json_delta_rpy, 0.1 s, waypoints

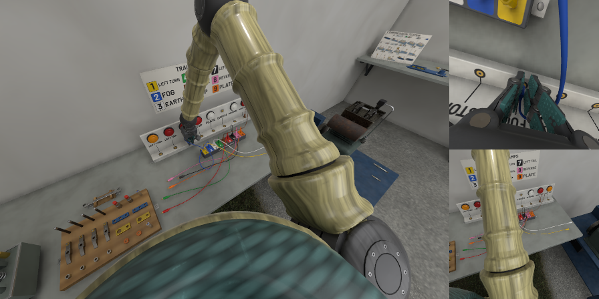R 821 -129 64, 33 4 -94, -14 99 0, 11. Base. Head -26 49. Camera 119 -34 746, 59 -29 -75, -44 -90 0

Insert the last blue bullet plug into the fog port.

{"arm": {"position": {"x": -1.7, "y": 0.7, "z": -12.2}, "rotation": {"roll": 0.2, "pitch": 0.9, "yaw": 0.4}, "grip": 0.00}, "head": {"pan": 0.1, "tilt": 0.0}}
